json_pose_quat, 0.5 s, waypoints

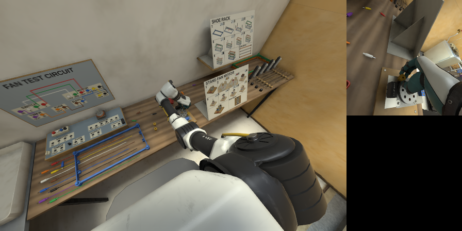R 488 -366 891, -1 0 -100, -38 -93 1, 8, tips 7 36 122, 25 60 125, 6 59 124, -10 40 58, -21 40 53. Base. Head -29 55. Camera 54 -37 1553, 50 -28 -82, -49 -87 0
{"arm": {"position": [0.488, -0.366, 0.891], "rotation": [0.002, 0.981, -0.192, -0.004], "gripper": 0.008, "thumb": [0.007, 0.036, 0.122], "index": [0.025, 0.060, 0.125], "middle": [0.006, 0.059, 0.124], "ring": [-0.010, 0.040, 0.058], "little": [-0.021, 0.040, 0.053]}, "base": [0.000, 0.000, 0.000], "head": [-0.507, 0.958]}

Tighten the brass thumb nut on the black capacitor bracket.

{"arm": {"position": [0.490, -0.367, 0.892], "rotation": [0.000, 0.981, -0.193, -0.004], "gripper": 0.015, "thumb": [0.006, 0.032, 0.122], "index": [0.025, 0.064, 0.124], "middle": [0.006, 0.063, 0.123], "ring": [-0.009, 0.040, 0.058], "little": [-0.021, 0.039, 0.053]}}
